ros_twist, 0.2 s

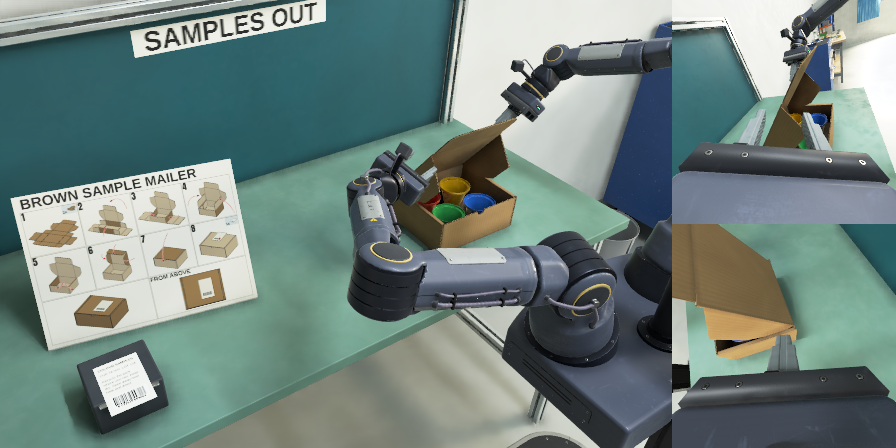R 605 -171 189, 16 67 -72, 97 -24 -2, 0. L 488 169 251, 41 -91 -12, -87 -34 -37, 50. Base. Camera -385 938 923, 68 -44 -59, -53 -85 2

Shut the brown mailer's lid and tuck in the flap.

right_twist: {linear: {x: 0.086, y: 0.105, z: -0.032}, angular: {x: 0.08, y: -0.07, z: 0.83}}
right_gripper: {position: 0.000}
left_twist: {linear: {x: 0.019, y: -0.006, z: 0.036}, angular: {x: -0.18, y: -0.74, z: -1.04}}
left_gripper: {position: 0.050}
cmd_vel: {linear: {x: 0.000, y: 0.000}, angular: {z: 0.00}}
